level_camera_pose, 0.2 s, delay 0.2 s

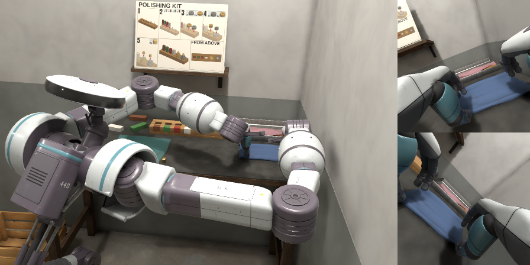R 405 725 1386, 23 93 30, 5 -32 95, 45, tips 22 25 153, 30 91 155, 6 91 154. L 223 728 1409, 25 92 30, -4 32 -95, 44, tips 21 -25 153, 30 -90 155, 6 -90 155. Base. Camera 1582, 1 43 91, 100 -3 0
R601681597523593530505468595045t500500500i500500500m500500500 L556682602525592530496532405044t500500500i500500500m500500500 B500500500

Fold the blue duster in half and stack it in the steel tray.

R601677596522596515508483598045i500500499 L556678602523596516492519402044
